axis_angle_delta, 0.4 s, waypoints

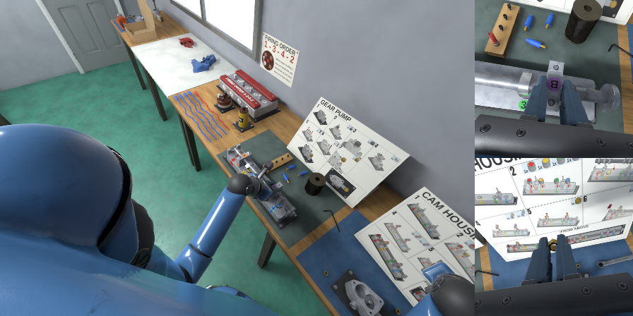R 441 -362 245, 55 -39 -74, -58 -81 0, 12. L 530 138 128, 63 -30 -72, -44 -90 0, 22. Base. Camera 95 39 846, 54 32 -78, 51 -86 0

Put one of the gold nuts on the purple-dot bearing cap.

right position: 0.0 0.0 0.0; gripper: 0.0
left position: -0.1 -0.1 -1.2; gripper: 3.7
base: 0.0 0.0 0.0
